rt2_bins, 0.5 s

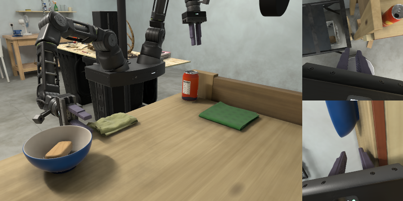R 562 -625 41, 100 0 -1, -1 0 -100, 35. L 481 45 213, 24 -9 -97, -38 -93 0, 20. Camera 1108 -916 339, -65 67 -36, 72 70 0

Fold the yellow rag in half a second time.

0 128 130 130 112 143 127 194 128 128 128 128 128 128 210
